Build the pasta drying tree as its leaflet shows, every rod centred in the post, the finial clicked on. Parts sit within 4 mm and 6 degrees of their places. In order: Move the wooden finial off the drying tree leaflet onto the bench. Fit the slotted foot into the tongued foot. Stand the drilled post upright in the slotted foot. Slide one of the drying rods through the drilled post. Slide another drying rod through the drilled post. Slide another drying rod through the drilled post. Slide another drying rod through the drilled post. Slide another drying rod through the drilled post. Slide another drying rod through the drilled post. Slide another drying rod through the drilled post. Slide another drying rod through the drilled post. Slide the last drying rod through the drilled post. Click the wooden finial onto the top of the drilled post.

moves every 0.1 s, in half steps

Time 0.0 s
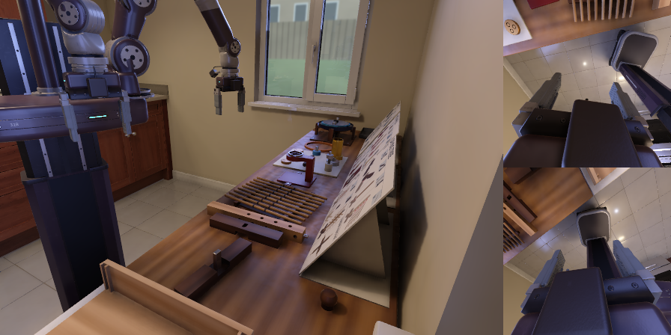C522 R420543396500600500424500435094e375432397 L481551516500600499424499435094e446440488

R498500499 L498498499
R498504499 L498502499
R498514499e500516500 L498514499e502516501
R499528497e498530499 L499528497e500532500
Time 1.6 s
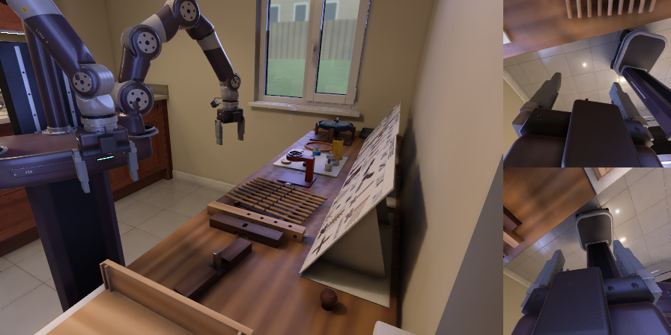C522 R420573396499600500424500435094e376461397 L481580516499600499424499435094e446468489

hold
hold
hold
hold
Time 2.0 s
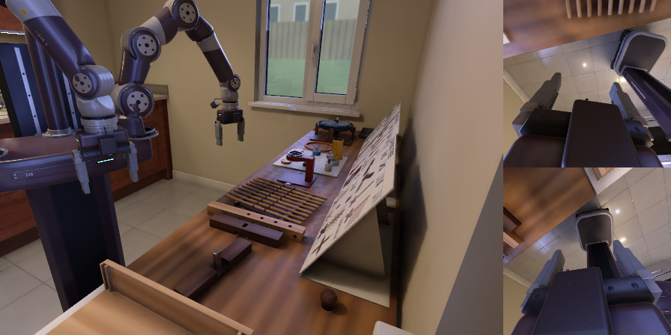C522 R420573396499600500424500435094e375462397 L481581516499600499424499435094e446470488

hold
L502500475500498500460
L506504449500496500460
L511508422501492498460
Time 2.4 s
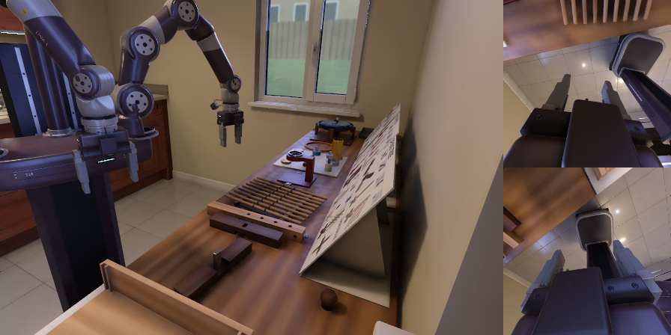C522 R420573396499600500424500435094e375462397 L482581510499600500425499433052e446469486

L516510402499490497500
L517512392499490497500
L518512390498490499500
L517512387496490499500
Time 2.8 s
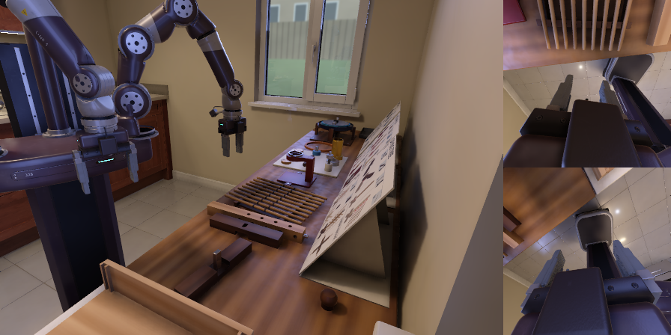C522 R420573396499600500424499435094e375462397 L485584487500600500431500428052e449468476

L518512388496488499500
L518512390497488497500
L517512386497490497500
L517512386496490499500
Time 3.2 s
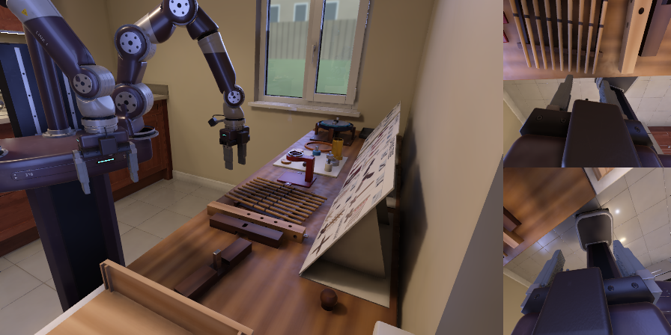C522 R420573396499600500424499435094e375462397 L489587464501600500437501423052e452469464

L519512386496488499500
L520512389495488496500
L522512389496490494500
L526512391496490494500
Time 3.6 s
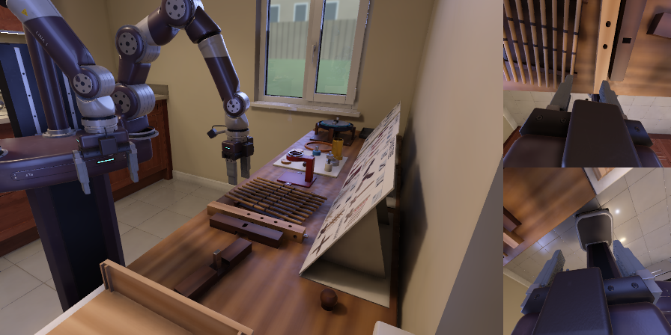C522 R420573396499600500424499435094e375462397 L494590442504600499443502418052e456472451

L531512390494488492500
L535514389493488489500
L538514393491488489500
L543512392490488486500
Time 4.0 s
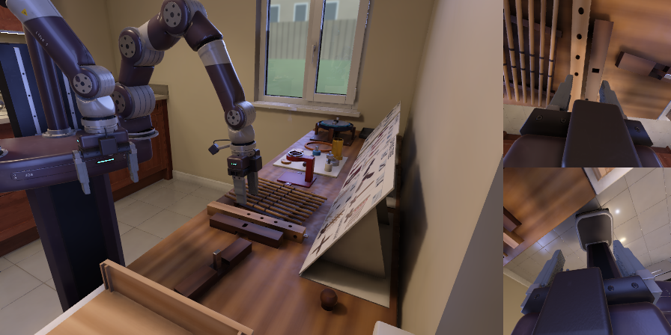C522 R421573396499600500424500435094e375462398 L502593419510599497451502413052e459478439

L546512395491486484500
L549514396491486482500
L553514400490486480500
L557512399489486477500
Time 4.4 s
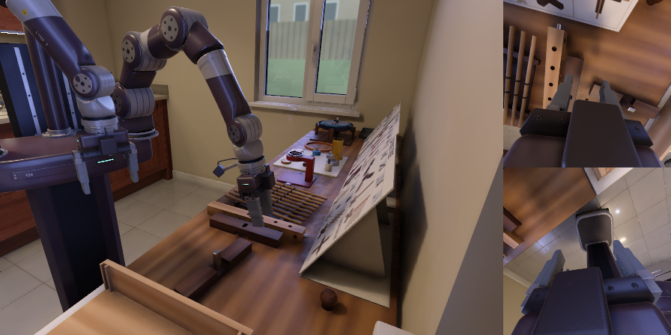C522 R421573396499600500424500435094e375462398 L512597398523597493461503408052e462486428

L558512401489488477500
L561512400489488475500
L561512400489486475500
L560512404489486475500
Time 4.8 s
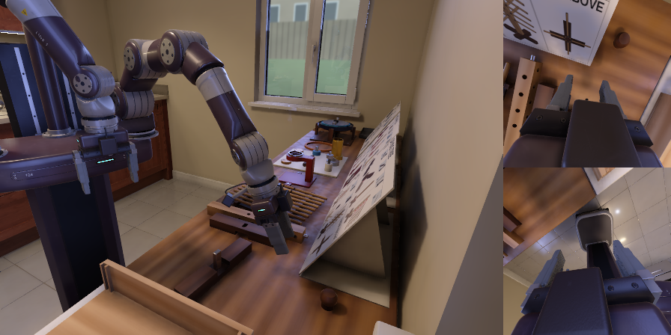C522 R421573396499600500424500435094e375462398 L525600377539592490470502405052e463498417

L561510406489486475500
L556508413491486476500
L548506425492488478500
L538504443493492483500
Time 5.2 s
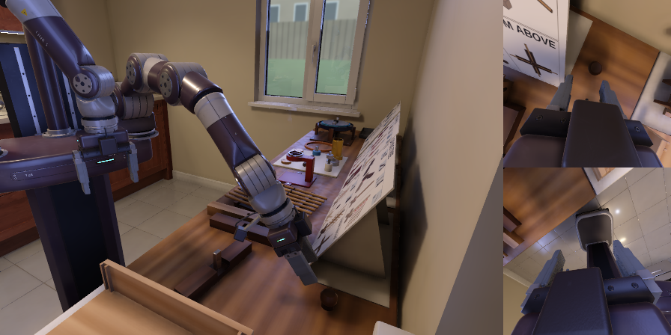C522 R421573396499600500424500435094e375462398 L536603360552585490479501402052e464514408

L526502460494494487500
L513500479
L504498493499500496500
hold
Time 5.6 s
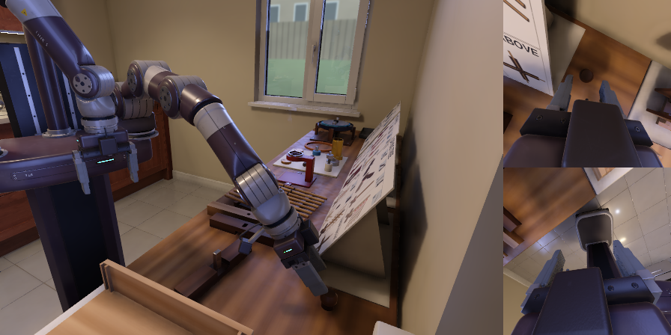C522 R420573396499600500424500435094e375462398 L539603356556582490481500402052e464521405

hold
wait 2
L497496501
L497494501
hold
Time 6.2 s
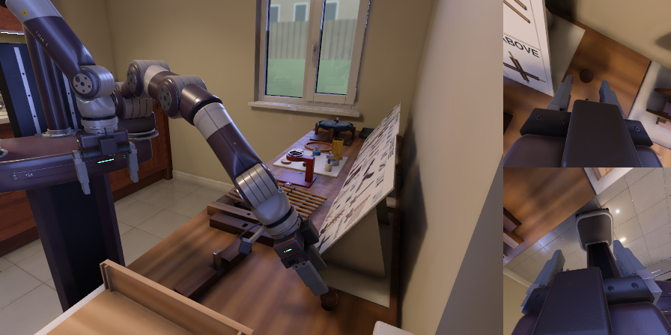C522 R420573396499600500424500435094e375462398 L539603356556582489481500402052e464521405

hold
hold
L504516499
L513532498
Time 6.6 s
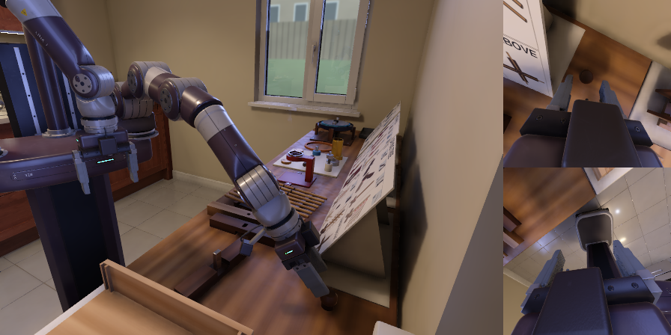C522 R420573396499600500424500435094e375462398 L540605356556582490481500402052e464522405

L522544499
L524544498
L520538496
L516528497
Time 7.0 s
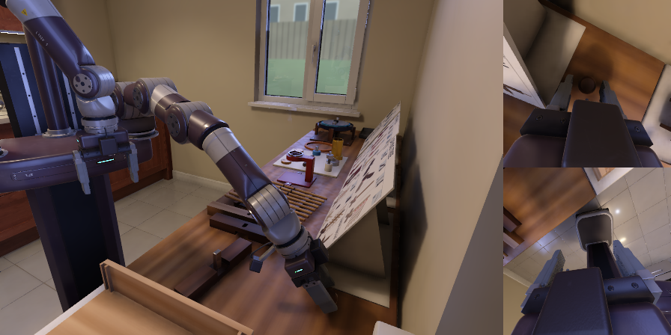C522 R421573396499600500424500435094e375462398 L544614355556583490481501402052e467535405

L509514499
hold
hold
hold
L497498501500500500460
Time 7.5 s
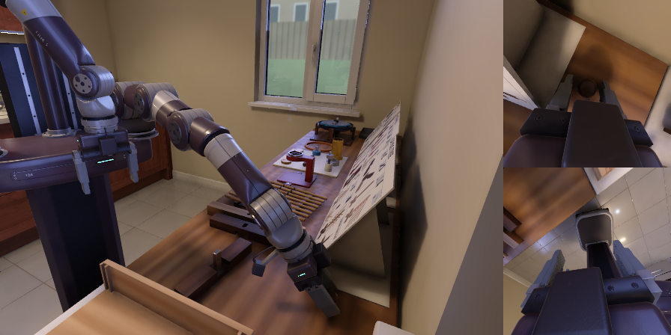C522 R420573396499600500424500435094e375462398 L545615355556582489481500402052e468539405

L497498501500500500460
L497498501500500500460
L497498501498500499490
L491484501499500497490
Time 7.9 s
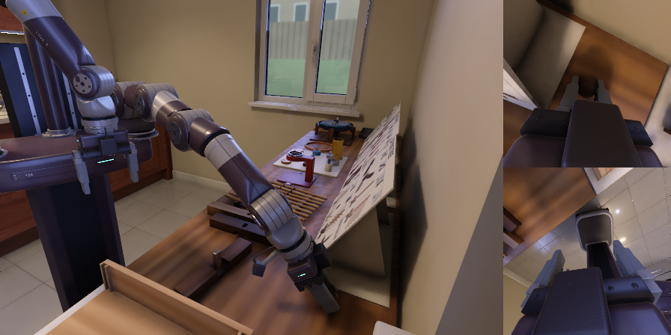C522 R420573396499600500424500435094e375462398 L545616355556582489481500402032e468539405

L480464504501500498490
L463442509501502503500
L445430520503508505500
L427434535503516509500
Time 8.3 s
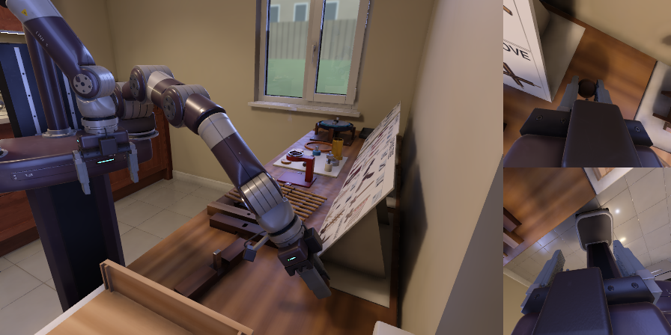C522 R421573396499600500424500435094e375462398 L537604358555583487477500403032e463515408

L411448550506526515500
L407462557509528518500
L414470556509528518500
L428478545507524517500
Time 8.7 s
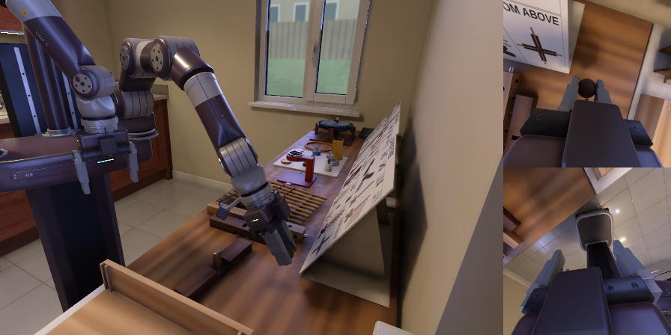C522 R420573396499600500424500435094e375462398 L520596369543588481458501409032e458496415

L446484535504518512500
L466488520504512508500
L482494509
hold
